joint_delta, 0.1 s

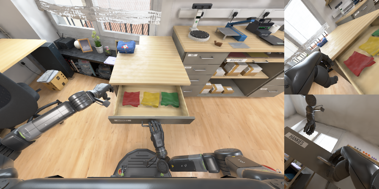R joints 23 29 -101 88 -96 -89 126, 328 -54 703, 91 24 -33, 32 9 94, 30, tips 15 24 124, 21 70 125, 4 69 126, -13 70 121, -28 72 109. L joints 30 56 -44 123 21 -54 47, 484 208 836, 30 -8 -95, -92 24 -31, 36, tips 15 -21 124, 21 -72 126, 4 -72 125, -13 -72 122, -28 -75 109. Torso joints 257. Base. Head 0 49. Camera 103 1 1338, 61 0 -80, 0 -100 0

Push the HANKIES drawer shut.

R502496502491499500507499t500500500i500499500m500501500r500501500l500500500 L500500500500500500500499t500500500i500500500m500500500r500501500l500501500
